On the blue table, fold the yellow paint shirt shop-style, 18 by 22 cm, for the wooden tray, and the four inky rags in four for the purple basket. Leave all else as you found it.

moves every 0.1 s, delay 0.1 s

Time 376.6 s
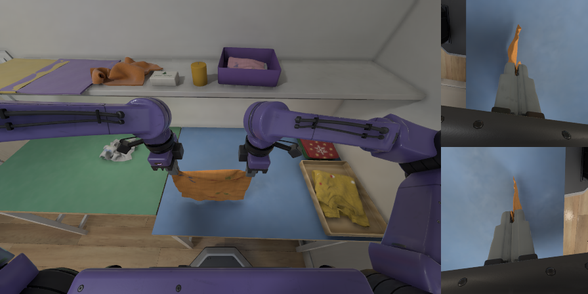C551 R526605309500600501499501400003e608556291 L465604310500600500501500600003e398525267 E500550

hold
hold
hold
hold
hold
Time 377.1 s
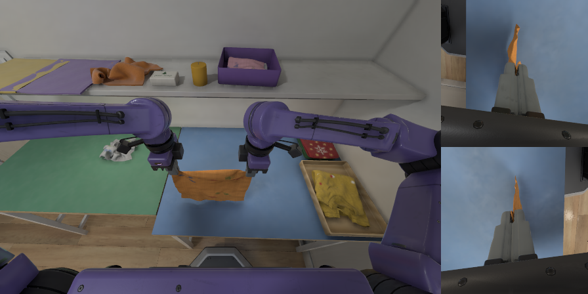C551 R526605309500600501499501400003e608556291 L465604310500600500501500600003e398525267 E500550

hold
R501507501498500500500 L501508501499500500500
R501514502497500500500 L501517503497500500500e502507513
R502525508495500500500 L502528508496500500500e505511521
R502531514 L502534515496500500500
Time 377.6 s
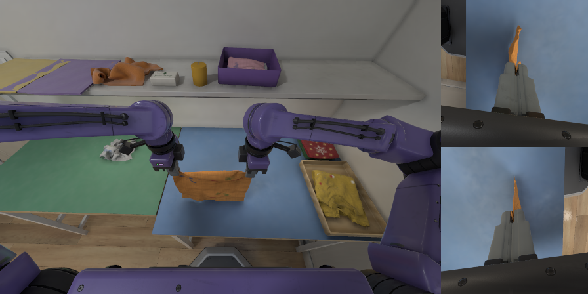C550 R526608310500600498499498400003e608558292 L466608311500600497501503600003e398526270 E500550

R502534523497501500500 L502536523
R502533530e495523508 L502534530
R502532534501501500500e494523508 L502532534501500500500
R502532536503500500500e495524507 L501531536503500500500
R502532537505500500500e495523506 L501532537505500499500
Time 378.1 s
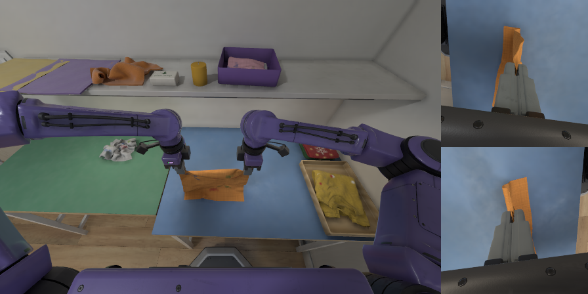C551 R527623323500600496498496400003e606567295 L466623324500600496501504600003e404532281 E500550

R502533537506500500500e494523506 L501532537507500499500
R502533536507500500500 L501533536508500499500
R502533536508500500500 L502533536508500500500
R501533536508500500500 L502533537508500500500
R502532537508500500500 L502532537507500500500e513522520
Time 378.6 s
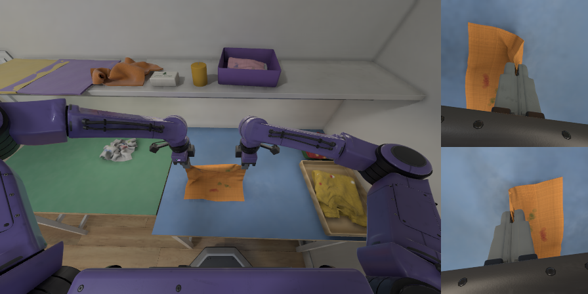C551 R528635336500600504498504400003e603576297 L467635337500600504501496600003e409539290 E500550

R502531538 L501531538506500500500
R502529537505500500500e488522505 L501529537
R501524532e488517505 L501524532503500500500
R501519525e491514503 L501518525
R501511516 L501511516
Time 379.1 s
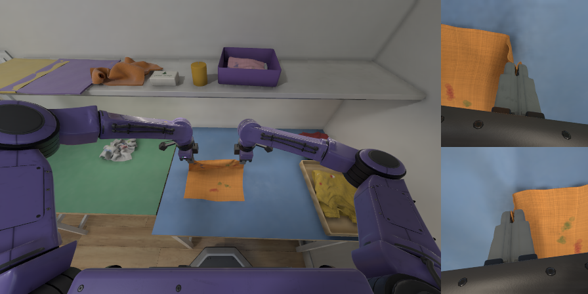C551 R528646349500600509499509400003e598583299 L467646350500600509501491600003e414548297 E500550

hold
hold
hold
L500500500501500500500
hold
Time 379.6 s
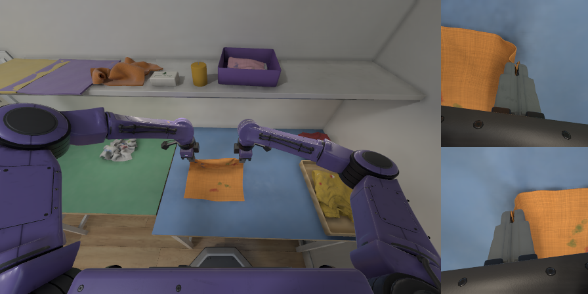C551 R528647352500599510499510401003e597584300 L468647353500600510501490600003e415549298 E500550

hold
hold
R499493495499501500500 L498494497498501500500
R498487490497501500500 L497490492496501500500
R496482480494502500500 L495486484493502500500
R495483471492502501500 L494487476492503500500
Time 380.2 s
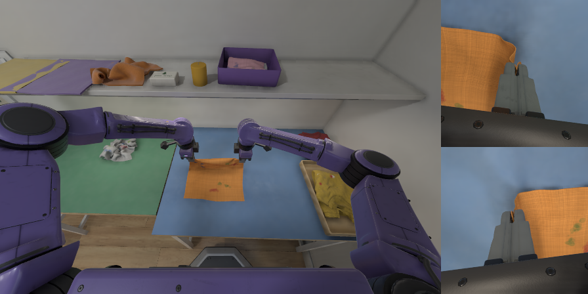C551 R528644349500600508498508400003e598582300 L467645350500600507502493600003e414548297 E500550

R495495465494502500500e508497496 L495497471
R497509464498502500500 L496509469499502500500
R498521465502501500500 L498519468503501500500e490499494
R499526467504501500500 L498524469504500500500
R498527467505500500500 L499526469505500500500
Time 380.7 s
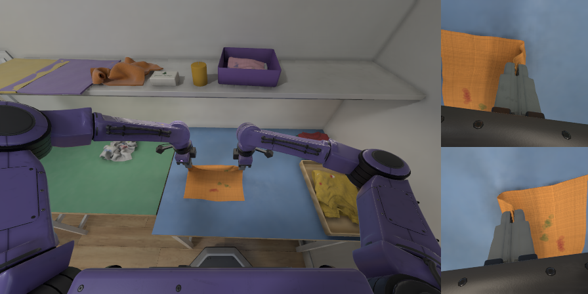C551 R526646337500600505496505400003e602583297 L465647340500600505505495600003e410546294 E500550

R498528468506500500500 L499527470505500499500
R498528468506500500500 L499526469505500499500
R499528468505500500500e507515492 L499525470505500499500e501501501
R499523473504500500500e505514494 L499521474504500500500e502501502
R499518478e503512495 L499516480503500500500
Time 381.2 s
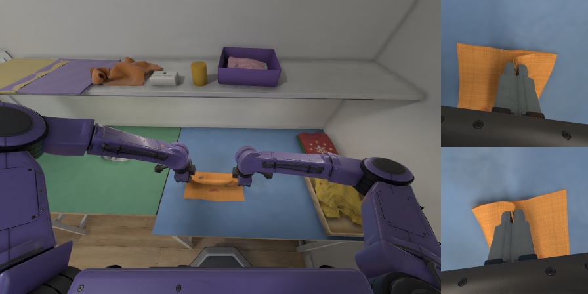C551 R526657324500599512496512401003e605587294 L465657328501599512504488599003e410546294 E500550

R499510487502500500500 L499510488
L500505494501500500500
hold
L500500499
hold
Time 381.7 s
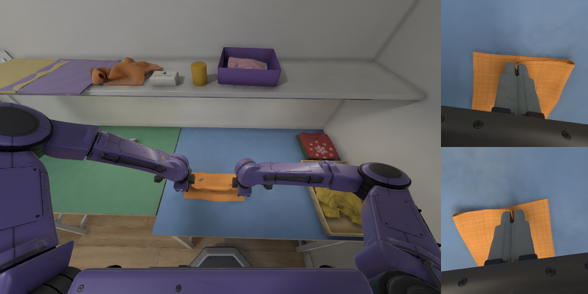C551 R526661320500599514496514401003e606589294 L465661324501599514504486599003e410546295 E500550

hold
R500500500500500500537 L500500500500500500537
hold
L500500500
hold
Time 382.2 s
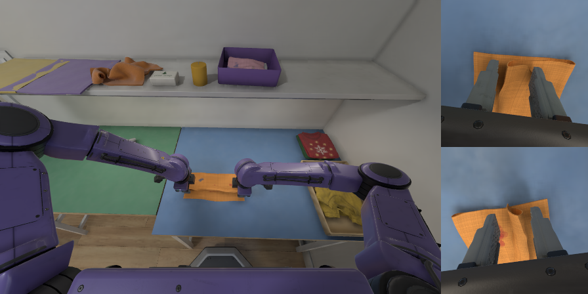C551 R526661320500599514496514401040e606589294 L465661324501599514504486599040e410546295 E500550

R500500499
R500499498 L500499498
R500499496 L499498496
R500498493 L499498492
R500498489 L499499487
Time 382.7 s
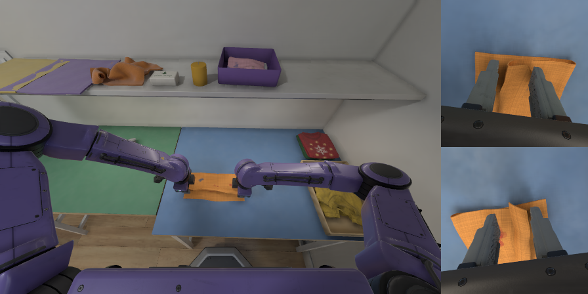C551 R526661318500599514496514401040e606589293 L465660323501599514504486599040e410545294 E500550

R499499485 L499499483
R499499482 L499499480
R499499480 L499499478
R499496480e502500498 L499497478e496496495
R499492481e501498499 L499492478
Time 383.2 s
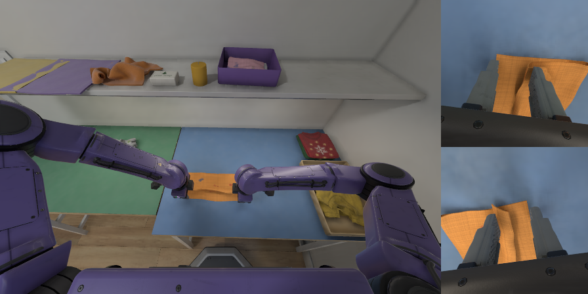C551 R525660312500599515496515401040e607588293 L464660315501599514504486599040e409543293 E500550

R499485484e502496499 L499485483
R499476489 L499476487
R500476493 L500476492
R500483497 L500483496
L500492498
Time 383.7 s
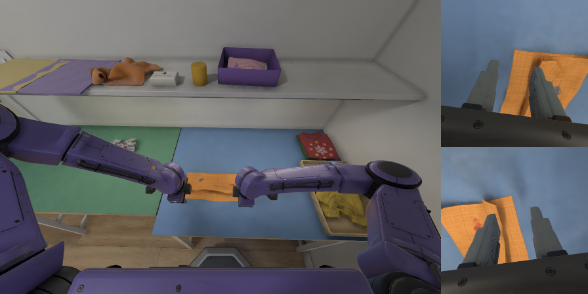C551 R525653307500599515496515401040e608585293 L464653310501599514504486599040e407538288 E500550

hold
hold
hold
R499500504499500500466 L502500505499500500466
R498500508498500500500 L503500510498500500500
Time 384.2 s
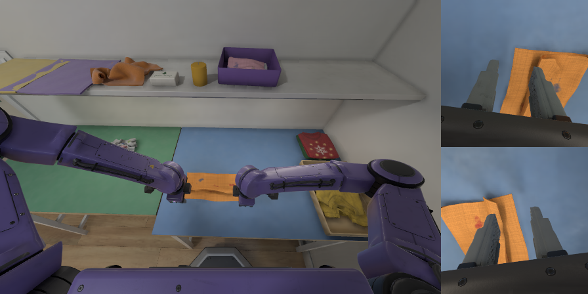C551 R525652308500599514496514401005e608585293 L464652311501599514504486599020e407538288 E500550

R497500515496500500500 L505500517496500500500
R497501520495500500500 L506501522495500500500
R497501523494500500500e493501505 L507501525494500500500
R497502524494500500500e492504505 L507502526494501500500
R498502525493500500500 L506502526494500500500
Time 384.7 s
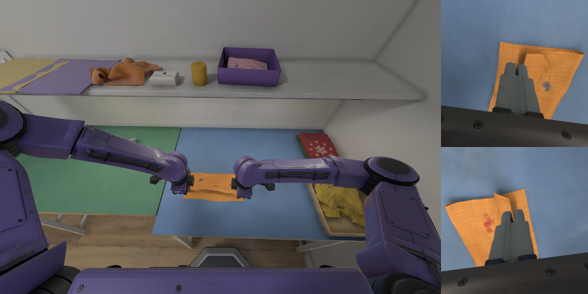C551 R524652315501600507496507400002e605585295 L466652319501600507504493600002e409540291 E500550

R499503525494500500500 L505503526494500500500
R500504526495500501500 L504504527495500501500e506516512
R501505526496500501500 L504505527
R502507527 L503507527498500500500
R502509526499500500500e491507504 L502510526
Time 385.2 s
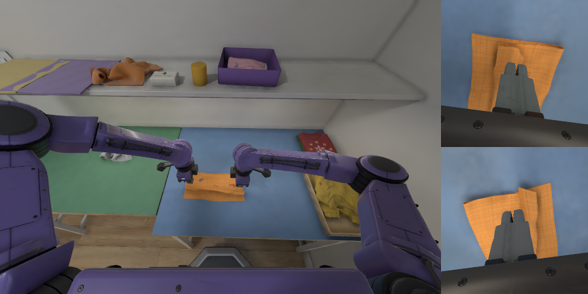C551 R524654325500600500496500400002e602586297 L468654329500600501505500600002e412547296 E500550

R502513522e493510502 L502514522
R501518517 L501518517
R501520506 L501520506
R500520495 L500520495
R499514484 L499514484
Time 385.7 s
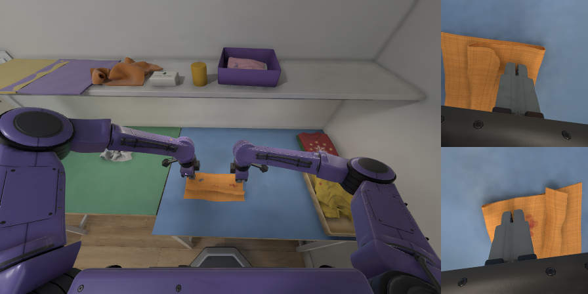C551 R524661331500600499496499400002e599590297 L468661335500600500504500600002e415552299 E500550

R498508477 L498508477
R498503472e507503496 L497502473e495493495
R498501471e507503495 L497500471e494493494
R498500471e506503496 L497500471e494492494
R497500471 L497500471e496492495
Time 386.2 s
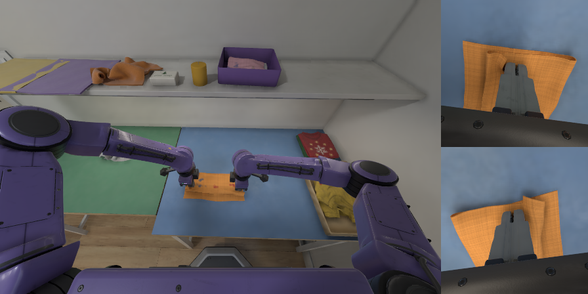C551 R523663321500600500496500400002e602590296 L468663325500600500504500600002e413550298 E500550

R497500471 L498500471e496491495
R497499471 L498498471e497491495
R498494473 L498495473e496490494
R498489477 L498489477
R499482483 L498482483
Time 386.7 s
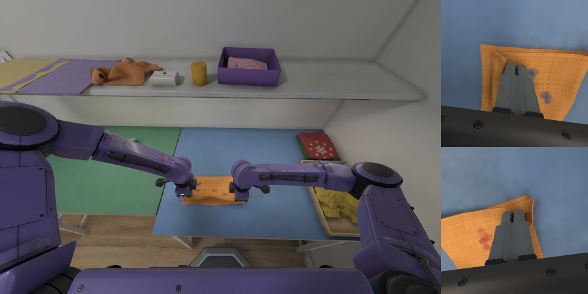C551 R522661310500600500496500400002e603590295 L467662314500600501505499600002e412546295 E500550

R499478490 L499477489
R500478495 L499478494
R500482498 L500482498
R500489499 L500489499
hold
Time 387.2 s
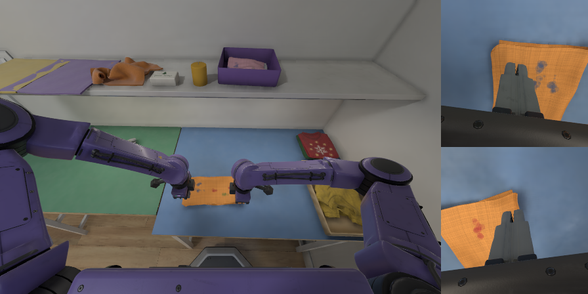C551 R522654307500600500496500400002e604585295 L466654311500600500504500600002e409540291 E500550

hold
R500499500
hold
hold
R498498506500496500540e498502501 L502499497500496500538
R497497513500492500540e496503502 L504497494500492500500
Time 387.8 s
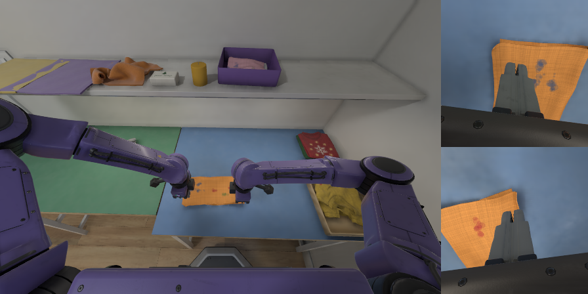C551 R522653307500600500496500400023e604585296 L467653311500600500504500600007e409540291 E500550

R495495522500486500521e493503504 L506495490500486500500
R493494529500482501500e492502505 L508494488500482500500
R492494533500479501500e488501507 L510494487500479500500
R491494534500478501500e485502508 L511495487500478500500
R490495532500478500500e485503508 L512495488500477499500e514490500
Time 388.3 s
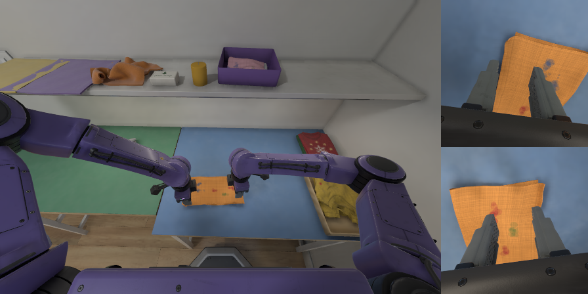C551 R519651318500600499520500402044e600586298 L470651306500600501480499598040e414536290 E500550

R489496530500477501500e484504508 L512496489500477499500e514491500
R489497527500477501500e484506507 L512497491500477499500
R489497525500477501500 L512498492500477500500
R489498522501477501500 L512498493500478500500
R488498519501478501500 L512499494500478499500
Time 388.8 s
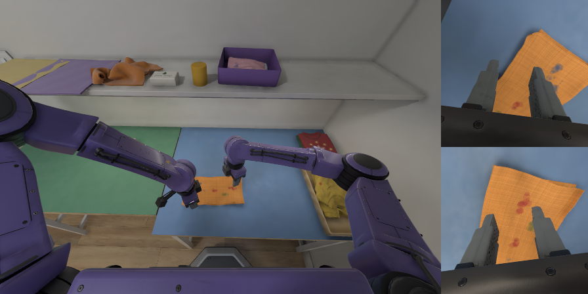C551 R514650330499600499553499415044e594588301 L475650302500600501447499585040e421532291 E500550

R487499514501478501500 L513499495500477499500
R486499510500478500500e485506505 L513499497500477499500
R486500507500477500500e485508504 L513500498500477500500
R485501505500477500500 L513501499499477500500
R485503503501477500500 L514503501499477500500e520498502
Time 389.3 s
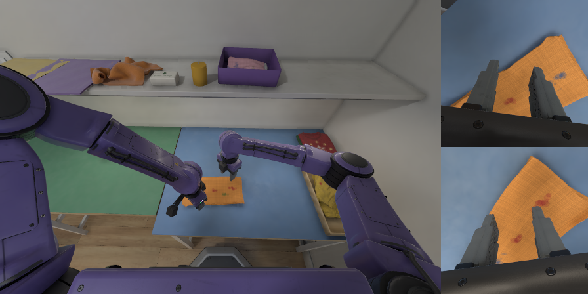C551 R510650333499600498575500433044e588590303 L480650301501600501425500566040e430528290 E500550

R485504502501477500500 L514504502500478500500e520500503
R484505502501478500500 L514505503500478500500e521501503
R484506502501478500500 L514506505500478500500
R483508502501478500500 L515508506499477500500
R483509502501477500500 L515509507499477500500
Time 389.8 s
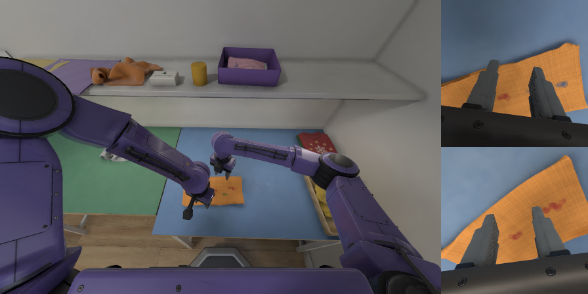C551 R503652334500600499592500460044e581592304 L485652303500600501408500540040e439528292 E500550

R483510502501477500500e482511501 L515510509500477500500
R483511502501477500500e482512500 L515511511500478500500
R482512502501477500500e482513499 L516512512500478500500
R482513502500478500500 L516513512500478499500
R485512502500481500500 L513511511500481499500
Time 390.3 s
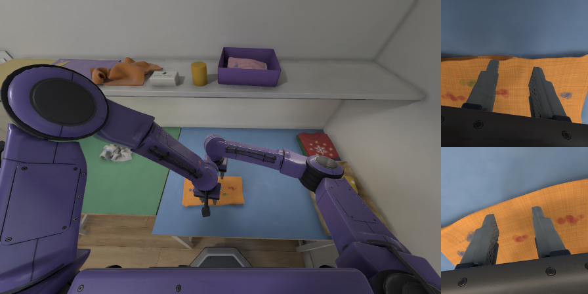C551 R496657335500600500600500491044e574597304 L492657307500600500400500509040e448531294 E500550

R488509501500486500500 L510509509500485500500
R493505500501491500500 L506505505500491500500
hold
R499501500
hold
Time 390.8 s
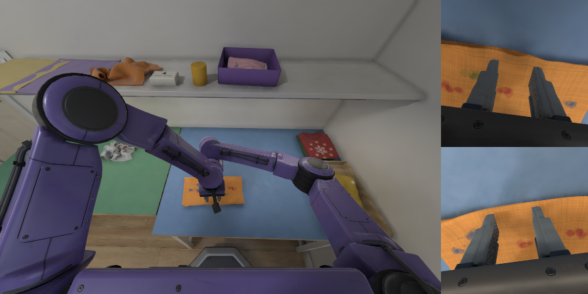C551 R493659335500600500600499505044e570598304 L494659309500600500400500496040e452533294 E500550

hold
R500505500 L500503500
R500509500500500501500 L500505500
R500514500 L500507500
R500514500e499511496 L500507500
R500511500e499508497
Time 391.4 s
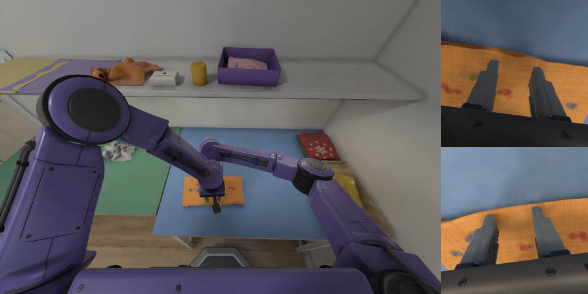C551 R493662336500600500600500505044e570600303 L494661309500600500400500496040e453534295 E500550

hold
L500501500
hold
hold
R500501500500500500490
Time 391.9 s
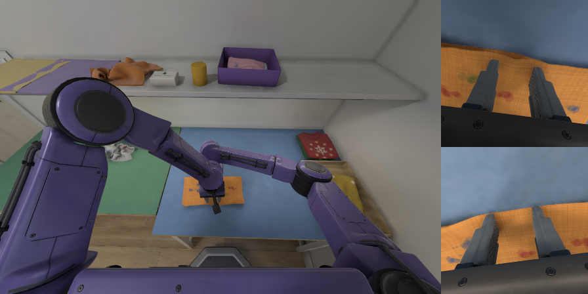C551 R493664335500600500600500505044e570601303 L494662309500600500400500496040e453535295 E500550

R500503500500500500490
R500505500500500500490
R500507500500500500490
R500509500499500500490
R500509500499500500490
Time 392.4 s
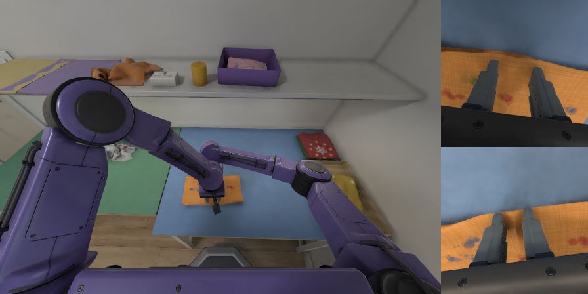C550 R493665336500600500600500505015e570601304 L494662310500600500400500496040e453535296 E500550

R500508500499500500490
R500507500500500500492
R500506500500500500492
R501506500500500500495
R501506500500500500495
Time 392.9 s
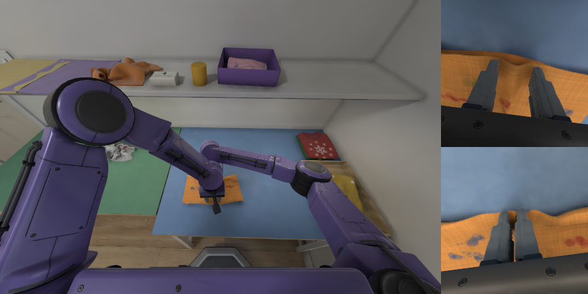C550 R493664336499600500600501505007e570601303 L494662310500600500400500496040e453535296 E500550

hold
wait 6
R501500500
R501495500
R501486500
R501478500499501499500
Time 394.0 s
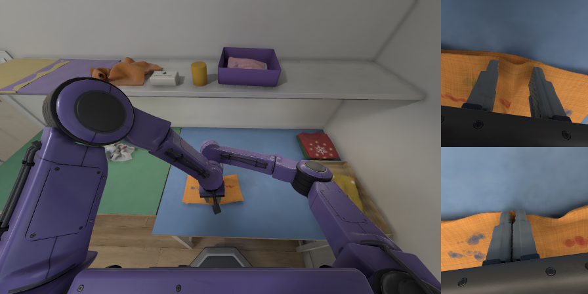C551 R493662335499600500600501505006e571600303 L494662309500600500400500496040e453535295 E500550

R500477499e500489504
R500481499e500492503
R500489500
hold
hold
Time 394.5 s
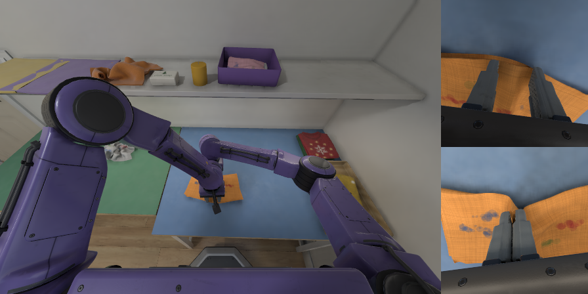C551 R493656335500600499600500504006e571596305 L494661309500600500400500496040e453535295 E500550

R500499500
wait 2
Le491505505
Le478511511
Le464521517
L500500500e457529519
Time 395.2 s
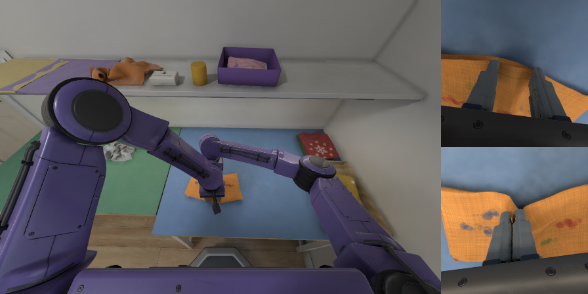C551 R493656336500600499600500504006e571596305 L494661309500600500400500496040e448538298 E500550

Le453535518
Le453541516
Le454546513
Le457551510
Le459554506
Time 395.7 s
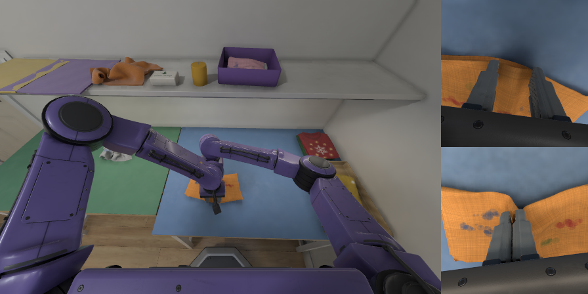C551 R493656335500600499600500504006e571596305 L495661309500600500400500496040e429554304 E500550

R500497500501500500500 L499496501502500500526e467545502
R500491499504500500500 L499488500504500500500e476521498
R500481499507501500500 L498477499508501500500e485496495
R500471498511502500500 L498465497512502500500e492477493
R501464499513503500500 L498459498516503500500e494467491
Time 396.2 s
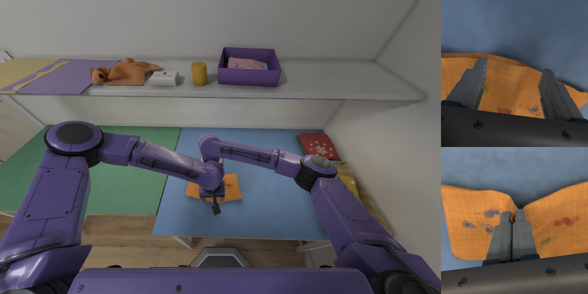C551 R493653335500600504600500503006e573594305 L494657309500600505400500496066e420561303 E500550

R500461500515505500500 L497462500518505500500e495468491
R501462502516506500500 L496468503519506500500e496474491
R501464503516507499500 L495475506520507499500
R501467504515507499500 L495479508520507499500
R501469504515508499500e500478503 L495482509520507499500
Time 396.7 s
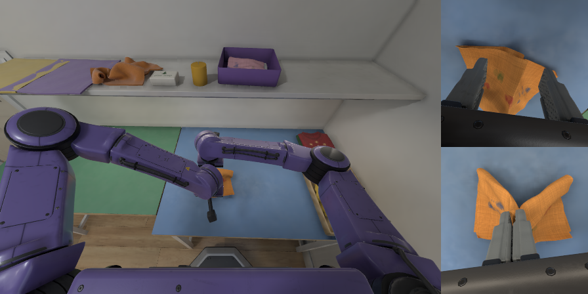C551 R493638336501597525600500496006e575584307 L493643310502595530400501504066e417551300 E500550

R502470504515508499500e499481502 L495484510519508499500
R503471504516508498500 L496486510519508498500
R503471504516508497500 L497486512519509497500e491498495
R503472504516509497500 L498486513519509496500e488502495
R504471505516509496500 L499486515518509496500e486504495
